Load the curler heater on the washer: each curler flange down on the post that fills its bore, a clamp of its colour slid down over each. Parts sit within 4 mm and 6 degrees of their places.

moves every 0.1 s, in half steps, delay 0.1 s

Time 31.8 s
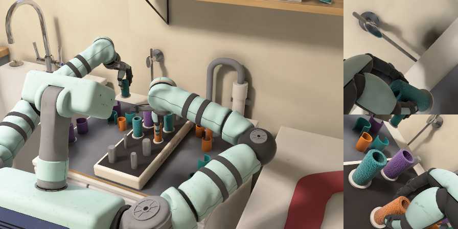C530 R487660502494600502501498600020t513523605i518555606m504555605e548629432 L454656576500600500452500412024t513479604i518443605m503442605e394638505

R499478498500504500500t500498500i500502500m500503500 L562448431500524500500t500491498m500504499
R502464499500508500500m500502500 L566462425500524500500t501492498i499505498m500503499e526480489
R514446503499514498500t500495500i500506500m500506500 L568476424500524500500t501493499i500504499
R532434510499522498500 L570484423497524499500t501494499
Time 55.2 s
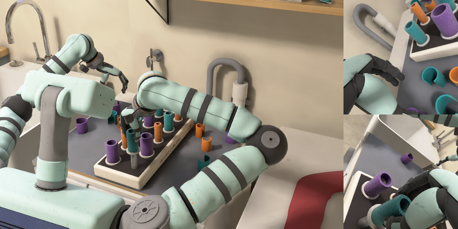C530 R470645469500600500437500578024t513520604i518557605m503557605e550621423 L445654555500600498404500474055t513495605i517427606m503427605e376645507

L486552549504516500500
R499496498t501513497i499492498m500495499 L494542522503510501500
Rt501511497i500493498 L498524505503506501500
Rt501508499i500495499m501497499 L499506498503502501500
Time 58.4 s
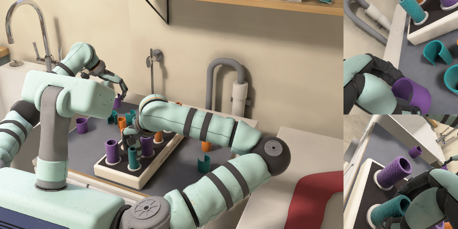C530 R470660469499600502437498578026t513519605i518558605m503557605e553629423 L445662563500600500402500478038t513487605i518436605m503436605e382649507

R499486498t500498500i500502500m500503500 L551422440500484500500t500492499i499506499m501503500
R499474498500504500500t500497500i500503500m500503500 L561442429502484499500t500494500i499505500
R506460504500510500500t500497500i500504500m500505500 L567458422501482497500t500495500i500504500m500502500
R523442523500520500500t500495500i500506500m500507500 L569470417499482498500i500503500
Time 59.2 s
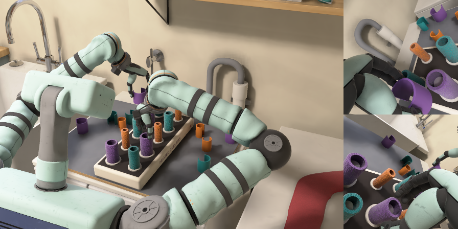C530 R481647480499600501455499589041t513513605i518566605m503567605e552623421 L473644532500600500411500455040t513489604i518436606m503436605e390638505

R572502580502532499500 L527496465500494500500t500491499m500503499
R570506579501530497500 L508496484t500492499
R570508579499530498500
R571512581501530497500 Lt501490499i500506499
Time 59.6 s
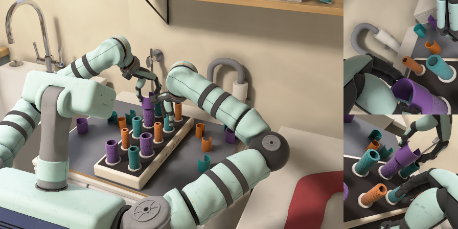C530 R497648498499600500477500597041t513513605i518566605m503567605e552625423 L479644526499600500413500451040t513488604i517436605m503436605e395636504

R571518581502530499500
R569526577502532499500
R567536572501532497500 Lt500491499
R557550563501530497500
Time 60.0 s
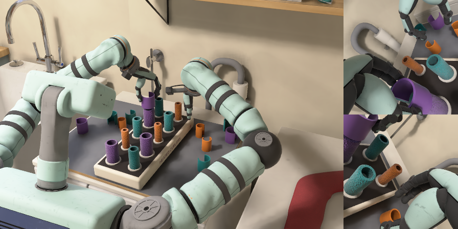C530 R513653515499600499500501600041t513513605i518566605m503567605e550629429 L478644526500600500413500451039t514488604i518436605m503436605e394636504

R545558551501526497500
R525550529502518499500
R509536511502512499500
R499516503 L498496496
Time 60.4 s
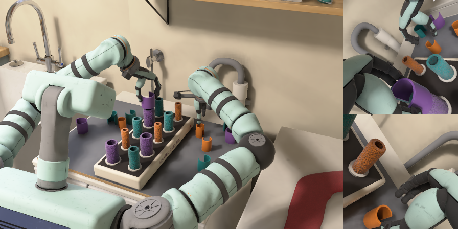C530 R521664525499600499517501599041t513513605i518566605m503567605e548634434 L478645526500600500413500451039t513488604i518436605m503436605e394636504

hold
hold
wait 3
L497498499
hold
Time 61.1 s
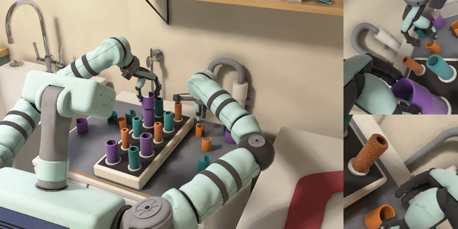C530 R521666525499600500518500598041t513513605i518566605m503567605e548635435 L479645526500600500413500451039t513488604i518436605m503436605e394636504

hold
L497500499
R498498496 L500502500
R498504496 L500504500
R498510496501500497500 L499506498
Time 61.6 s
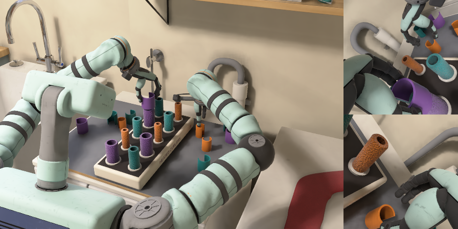C530 R521666525500600500518500598041t513513605i518566605m503567605e548635435 L479645527500600500413500451039t513488604i518436605m503436605e395636504

R498516496 L497508497
R498522496t500504500i499497500m501497500 L497510497
R498524496t500506500i499495500m501495500 L498514496
R499520498t500506500m500495500e500510504 L499520498
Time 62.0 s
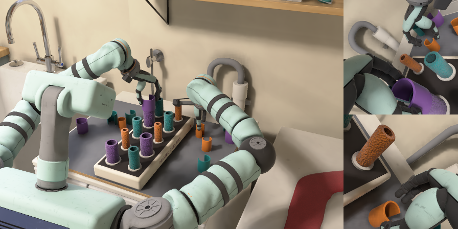C530 R522670525501600500518500598040t513513605i518565605m503566605e548637434 L479648527500600500413500451039t513488604i518436605m503436605e394638505

R497512499t500505500i500496500m500495500e498504505 L497532499
R497504499t500504500i500496500m500495500 L497544499
Rt500509498i500494499m500497499 L497544499
Rt502523492i500485496m500493497 L498540496
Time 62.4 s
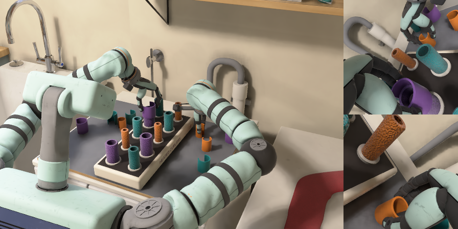C530 R522673525501600500518500598028t513519605i517560605m504560605e549638434 L479655527500600500413500451039t513488604i518436605m503436605e393643506

Rt504534485i499478492m500489495 L498528496
R498496496t503529488i499481493m500490496 L498514496t499493500i499504500
R497482497500498500500t503526490i499481494m501490497 L497504499t500498500i500501500m500501500
R496466495500496500500t502523492i500483495m501491498 L497496499t500501500i500499500m500499500
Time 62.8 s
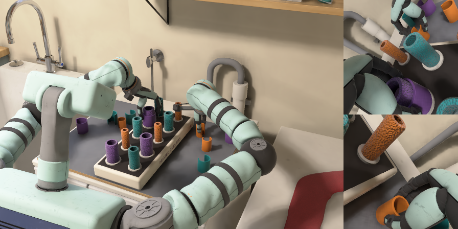C530 R522673525501600500518500598023t513523604i517559605m503559604e549638434 L479662526500600500413500451040t513488604i518436605m503436605e391647506

R491440493500490500500t501519494i500486496m501493498 L497492499i500499500m500498500
R482420488500486500500t501515496i500489498m501495499 L498488496t500502500i500498500m500498500
R467414479500484500500t501511497i500492498m501496499 L497478497t500502500i500498500m500497500
R455418469500484500500t500508498i500494499m500497499 L496466500t500505500i500494500m500493500
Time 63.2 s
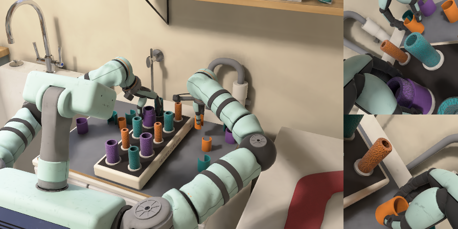C530 R520662523500600500511500599024t513522604i517559605m503559605e548633434 L479661527500600500413500451043t513490604i518434606m503435605e391647506

R441432462500484500500t500506499i500495499m500498499 L490444508t500503500
R431448455500484500500 L480432519t500499500i500498500m500498500
R423462450500484500500t501509498i500494499m500497499 L460454540i500501500
R419476447500484500500t501512497i500493498m500496499 L444488558
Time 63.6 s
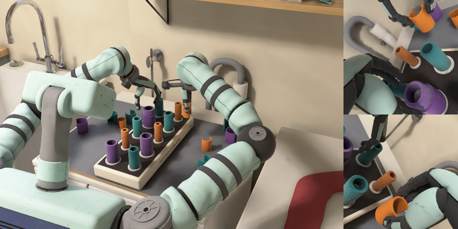C530 R508648516501600501499499600026t513521604i518559605m503559605e547626432 L477651529500600500413500451052t513493605i518429606m503429605e392640506

R418488449498484501500 L437514567m501501500
R424494453498486501500t501513497i499491498m500495499 L440532564
R443496463498488501500t501515496 L453550550
R463496474498492501500i499490498 L468560533
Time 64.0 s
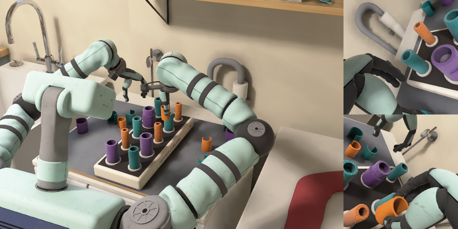C530 R491645505501600501488499599025t513521604i518558605m503559605e545622432 L464653543500600500413500451049t513491605i518430606m504430605e384643507

R481498486 L482550518
Rt501513497i500491498 L492536506
Rt501512497i500492498m501496499 L499516498
Rt501511497i499493498 L500502496
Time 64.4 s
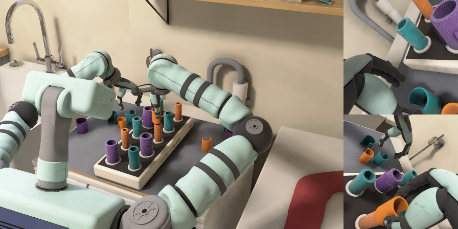C530 R486645502501600500484500599024t513521604i518558605m503558605e544621432 L460665548500600500413500451049t513491605i518430606m504430605e380651507

Rt501510498
Rt501509498i499494499m500497499
Rt501510498i500493499m500496499 L499498498
R502500499502500504500 L499504498500498500500
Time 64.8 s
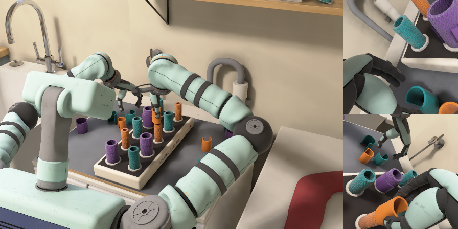C530 R486645502500600500484500599025t513521604i517558605m503559605e544621432 L460665548500600500413500451049t513491605i518430606m504430605e379651507

R504502498502500506500 L501510497500494500500
R504506498502500504500t501509498i499494498m500497499 L501518497
R501506497t501508498i499495498 L501522497501498497500t500497500i500502500m500503500
R499508498t501507499i500496499m500498500 L499522498t500495500i500504500m500505500
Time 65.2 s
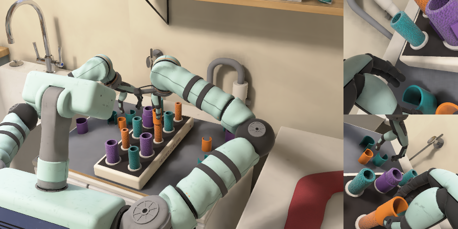C530 R487646502498600501484499599025t513521604i518558605m503558605e546622431 L460668548500600500414500449049t513491605i518430606m504430605e379653507

R497510499t501509498i500494499m501497499 L498520496500498500500i500504500m500505500
R499514498t501513497i500492498m501496499 L498512496t499496500i500505500m500505500
R498520496 L499504498t499496500i500505500m500505500
R498532496t501512497 Lt500496500i500505500
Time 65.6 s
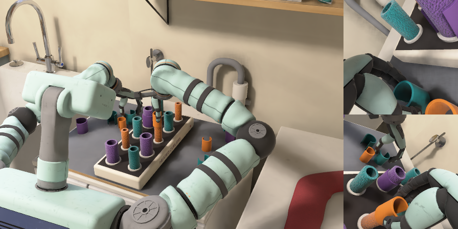C530 R487649502498600501484499599025t513521604i518558605m504558605e546624431 L460673548500600500415500448039t513487605i518435606m504436605e378656507

R499542498t501511498i499493499 Lt500494499i500505499m500502499
R499546498 Lt502479495i500514497m500507498
R499542498m500497499 L498494496t503468489i499521493m500511496
R499528498t501509498i500494498 L498482496t503472491i499518494m500510497
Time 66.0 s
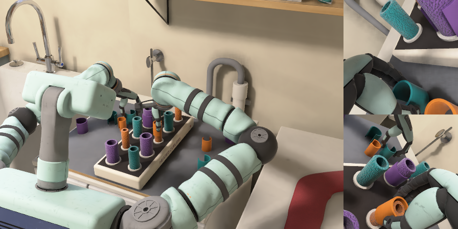C530 R487658502498600501484499599025t513521605i518558605m504558605e548628432 L460673548500600500415500448032t513484604i518439605m504438605e378656507

R499514498t501506499i500496499m500498500 L501464497500498500500t502476493i499517495
Rt500502500i500499500m500499500 L505438496500496500500t502480495i500514497m500508498
Rt500499500i500501500m500501500 L509418496500494500500t501485497i500510498m500506499
R499494498t500499500i500501500m500501500 L521408493500492500500t501489498i500508499m500504500
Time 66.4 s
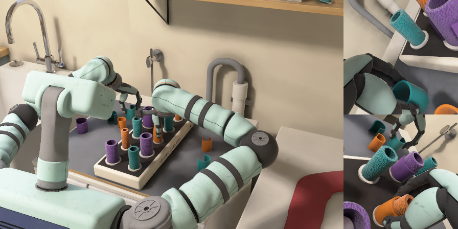C530 R487662502498600501484499599026t513520605i518559605m503559606e549631432 L461666548500600500415500447031t513483604i518440605m503439605e380651507

R499488498t500501500i499500500 L535410490500490500500t500492499i500506499
R500476496t500500499i499500500m500501500 L551420487502492499500t500494499i500504499m500503499
R500464496t500496500i500504500m500504500 L567436483502492499500t500495499i500503499
R501446497500508500500t500489500i500510500m500509500 L578458480502492499500t500496499m500502499
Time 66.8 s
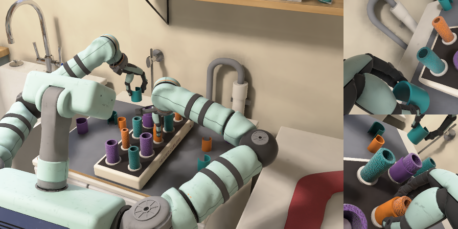C530 R487660502498600501484499599028t513519605i517560606m503560606e548629432 L469648546500600500419500442033t513484605i518439605m503439606e391638506

R505432496500520500500t500489500i501510500m500509500 L581480481502492499500t500495500
R514434488500528500500t500493500i500506500 L559498486502494499500t501490498i499505499m500503499
R528446478500532500500t500498500 L533510491t501485497i499508499m501505499
R541468468499534498500 L513508495t501484497i499509499
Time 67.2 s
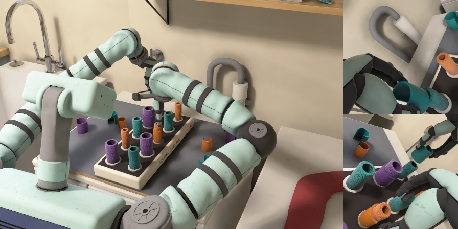C530 R489648501497600501497499600048t513509605i518570606m503569606e546621430 L485643543500600500422500437033t512485605i518440605m503439605e407632500

R551488461499534498500 Lt501486497i500509498
R557500459499534498500 Lt500488498i500508498
R557504459499534498500 Lt500490499i500506499m500504499
R556508462499534498500 Lt500491499i499505499
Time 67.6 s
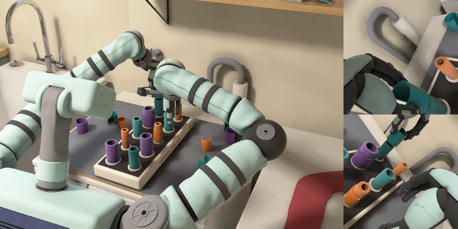C530 R500645493498600501523499597049t513509605i517570606m503570606e549617420 L487644543500600500422500437032t513484604i518440605m504439605e408632499

R554512463497534499500 Lt501492499
R552520463497534499500 Lt501493499i500504499m500503499
R548528465499534498500 Lt501495499i500503499m500502499
R543536469499536498500 Lt500495499
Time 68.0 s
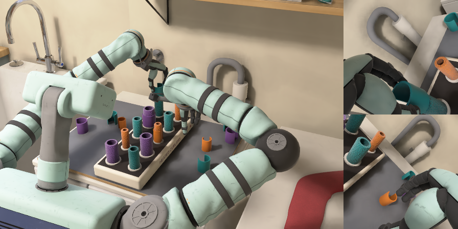C530 R512648485499600501547500588049t513509605i517570606m503570606e553617410 L487644543500600500422500437033t513484605i517439605m504439605e408632499

R536544472499536498500 Lt500493499
R526552480499532498500 Lt500489498i500506499m500504499
R516554487498530501500 Lt501484497i500509499m500505499
R508542492498524501500 Lt501483496i500510498m500506498
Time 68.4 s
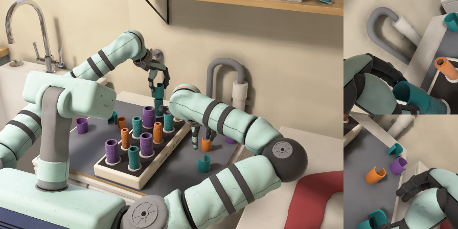C530 R521659479500600501568499573049t513509605i517570606m503570606e555619406 L487644543500600500422500437033t512485604i518439605m504439605e408632499

R500524496499514498500 Lt501484497m500506499
R497510497499506498500 Lt501487498i499508499
R497500499500502500500 Lt501489498i499507499m500505499
Lt501491499i499506499m500504499
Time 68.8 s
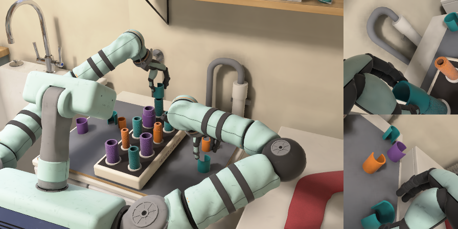C530 R522666478500600500577500564049t513509605i517570606m503570606e555620408 L487644543500600500422500437032t512484604i518440605m503439605e408632499

R497496499 Lt501493499i500504499m500503499
Lt500494499i500503499
Lt500495499i500502499m501502499
Lt500496500
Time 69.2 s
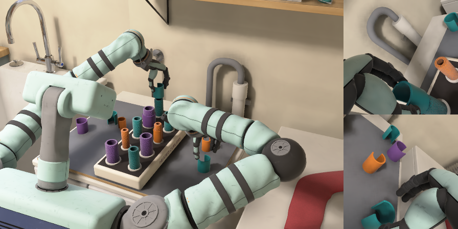C530 R522666478500600500577500564049t513509605i517570606m503570606e555620408 L487644543500600500422500437033t513485605i518439605m503439605e408632499

Lt500492499i499504500
Lt501488498i499507499m500504499
Lt501484497i500509498m500505499
Lt501487497i500508498
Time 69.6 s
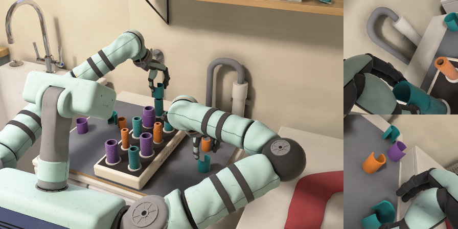C530 R522666478500600500577500564049t513509605i517570606m503570606e555620408 L487644543500600500422500437033t513484605i517439606m504439605e408632499

Lt500489498i500506499
R497500497499502498500 L497498497t500491498i499505499m500504499
R497506497499504498500 L496502495497498499500
R495512498500506500500 L496504495496498500500t500492499i500504499m500503499
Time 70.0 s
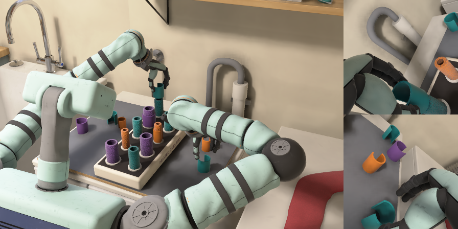C530 R522666478500600500578500563049t513509605i517570606m503570606e555620408 L487644543500600500422500437032t512484604i518440605m504439605e408632499

R495520498500504500500 L497508497t501491499i500505499
R497524497t500504500i500496500m500494500 L497510497t501489498i500506499m500504499
R497522497 L495510498t501488498i500507499
R497514497t500504500i500496500m500494500 L495512498
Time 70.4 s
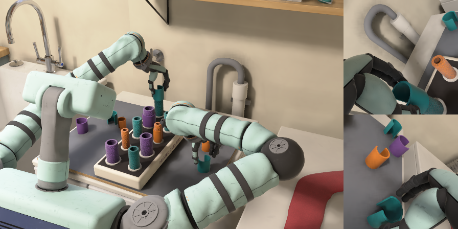C530 R522671478500600500579500561047t513509605i517569606m503569606e555621410 L487647543500600498423499437032t512484604i518440605m504439605e408634500

R497508499t500504500i500495500m500495500 L497516497
Rt500504500i500495500 L497530499t500489498i499506499
Rt500504500i500496500 L498542501t500490498
R497496499t500505499i500496499m500497499 L496546500t500491499i499505499
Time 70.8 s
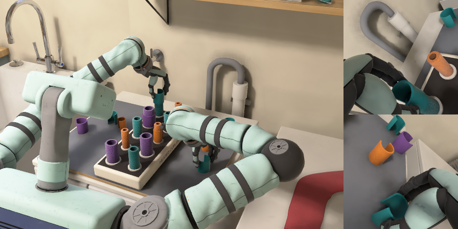C530 R522674478500600500579500561036t513514605i517563606m503562606e556622410 L487651542500600498423499437032t513484604i518440605m504439605e407637501

Rt501516497i500490498m500494498 L497542497
R497490497500498500500t502523493i500485496m500492497 L497534497
R497478499500494500500t501519495i500487497m500494498 L497522497t501492499
R494456502500484500500t501516496i500488497m500494498 L497508497t500496500i500502500m500502500
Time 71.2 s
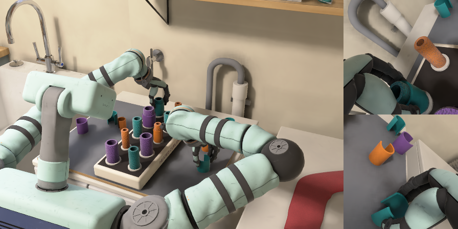C530 R522673478500600500579500562031t513517604i518562605m503559605e556622410 L487661543500600498423499436033t512484605i517440605m503439605e404643503

R490432508500474500500t500512498i499490498m501495499 Lt500500499i501500500m500501500
R484420520500468500500t501510498i499492498m501496499 L497494497t500501500i500499500m500499500
R474420532500466500500t500508499i499494499m500497500 L497490497t500501500i500498500m500498500
R466430544500464500500t500506499i500495499 L497482499500504500500t500502500i499498500m500497500
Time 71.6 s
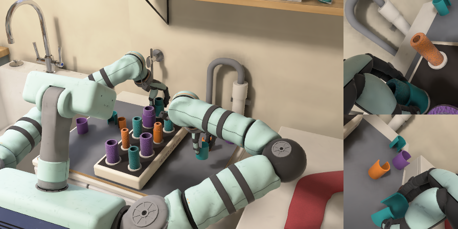C530 R520661481500600500567500574031t513516604i518561605m504559605e555620408 L487662543500600498423499436035t512486604i518439606m503438606e404644503

R460442555500464500500m500498500 L496470500500508500500t500503500i500497500m500497500
R454454562502464499500t501505499i500496499 L490448498500514500500t500505500i500494500m500495500
R452466567502464499500i500497500e473498561 L482418499502524499500i500494500m500495500
R451476570502464499500 L455420501502530499500
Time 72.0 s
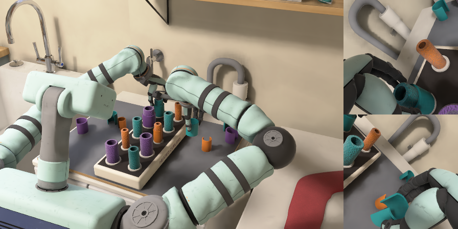C530 R512648493500600499544501590032t513515604i518561605m503559606e551618417 L486656543500600498419499441042t512489605i517435606m503434606e405640502

R447484572502464499500t500510499i500494499m500497499 L421448503500532500500t501501500
R446492572500464500500i499493499 L397482508500532500500
R448496573503466501500 L385506511500532500500
R458500561503472501500t500508499i499494499 L387522510498532501500
